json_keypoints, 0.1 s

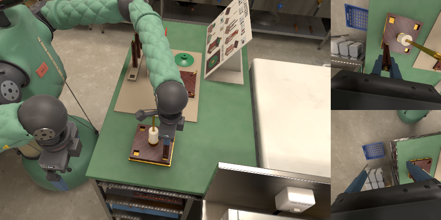R 480 -563 275, 0 0 -100, 0 100 0, 110. L 724 -398 169, 0 1 -100, 8 100 1, 20. Base. Camera 718 -836 896, -1 61 -80, 100 7 4
{"right": {"points": [480.7, -563.7, 395.1, 480.4, -628.5, 275.0, 480.5, -498.5, 275.2]}, "left": {"points": [724.6, -398.5, 289.4, 726.0, -378.0, 169.5, 722.8, -417.4, 169.3]}, "base": [0.0, 0.0, 0.000]}

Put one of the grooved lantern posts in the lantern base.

{"right": {"points": [480.6, -563.7, 395.2, 480.3, -628.4, 275.0, 480.3, -498.4, 275.3]}, "left": {"points": [723.9, -399.3, 287.7, 724.6, -388.5, 167.8, 722.9, -408.4, 167.6]}, "base": [-0.1, -0.2, 0.000]}
